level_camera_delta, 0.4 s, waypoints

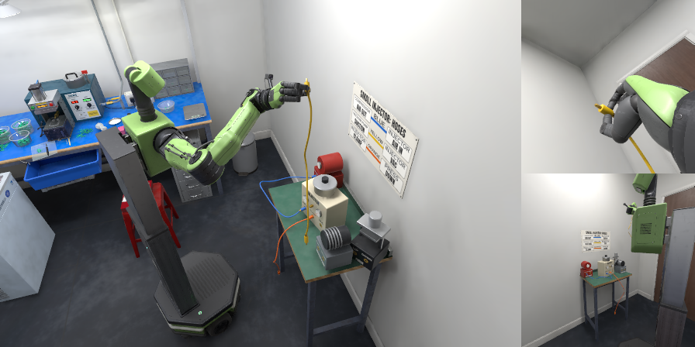R 112 457 887, 96 -6 -26, -24 -62 -74, 2, tips 18 33 106, 19 56 107, 6 45 63, -10 43 56. Base. Camera 2131, -5 65 76, 100 7 0

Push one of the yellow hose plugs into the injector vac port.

R500500500500500500498t501522488i505478480m500500500r500499500 B500500500
